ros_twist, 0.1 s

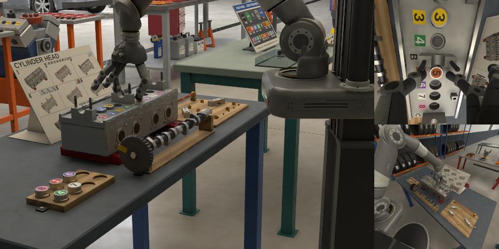R 584 -238 161, 6 -2 -100, 90 -43 6, 46, tips 0 -37 176, 30 119 162, 0 33 178, -30 115 165. Base. Camera 327 1646 614, 3 -96 -29, -100 -3 -1

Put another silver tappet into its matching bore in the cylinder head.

twist: {linear: {x: 0.000, y: 0.004, z: 0.003}, angular: {x: 0.00, y: 0.00, z: 0.00}}
gripper: {position: 0.050}
thumb: {thumb_x: 0.000, thumb_y: 0.000, thumb_z: 0.000}
index: {index_x: 0.000, index_y: 0.000, index_z: 0.000}
middle: {middle_x: 0.000, middle_y: 0.000, middle_z: 0.000}
ring: {ring_x: 0.000, ring_y: 0.013, ring_z: -0.012}
cmd_vel: {linear: {x: 0.000, y: 0.000}, angular: {z: 0.00}}
